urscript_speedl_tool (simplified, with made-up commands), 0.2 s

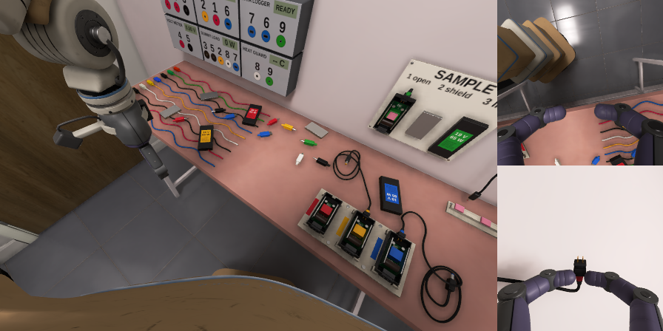R 488 -353 302, 7 -26 96, -45 -87 -20, 9, tips 0 -14 130, 0 12 130. L -187 319 233, 0 100 0, -66 0 75, 32, tips 0 25 130, 0 -24 131. Base. Head 9 54. Camera 525, 0 81 59, 100 0 0

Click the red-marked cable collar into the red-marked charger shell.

right: speedl(in_tool([0.000, 0.000, 0.000, 0.00, 0.00, 0.00]), a=5)
right: rq_move(255)
right: set_thumb([0.000, 0.000, 0.000])
right: set_index([0.000, 0.000, 0.000])
left: speedl(in_tool([0.000, 0.000, 0.000, 0.00, 0.00, 0.00]), a=5)
left: rq_move(191)
left: set_thumb([0.000, 0.000, 0.000])
left: set_index([0.000, 0.000, 0.000])
set_base([0.000, 0.000, 0.00])
set_head([0.00, 0.00])
